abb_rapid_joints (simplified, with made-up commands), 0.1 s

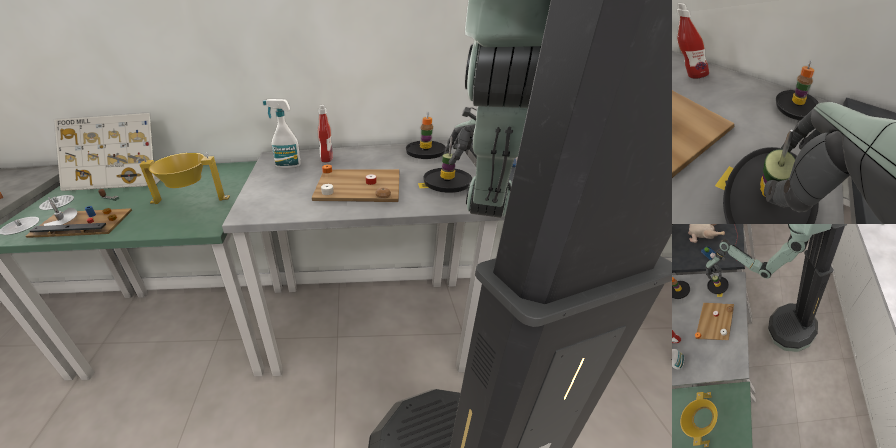R joints 42 28 94 33 -91 -6, 627 -289 104, 12 39 -91, 95 -31 0, 29, tips 22 23 148, 21 88 150, 8 54 76, -13 52 67. Torso joints 665. Base. Camera -408 429 620, 81 -21 -54, -30 -95 -7
MoveAbsJ [42.0,27.6,93.6,32.7,-91.3,-6.3], v10, fine, tool0;
g_MoveTo 29.1;
Set_thumb [21.8,22.9,148.3];
Set_index [21.1,88.4,149.9];
Set_middle [8.4,53.8,75.8];
Set_ring [-13.4,51.8,67.1];
Set_torso [665.4];
Set_base [0.0,0.0,0.0];

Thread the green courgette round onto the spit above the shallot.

MoveAbsJ [42.4,28.0,93.6,32.9,-91.9,-6.3], v20, fine, tool0;
g_MoveTo 36.2;
Set_thumb [21.8,16.9,148.3];
Set_index [21.1,95.4,149.8];
Set_middle [8.4,52.8,79.8];
Set_ring [-13.4,49.8,71.1];
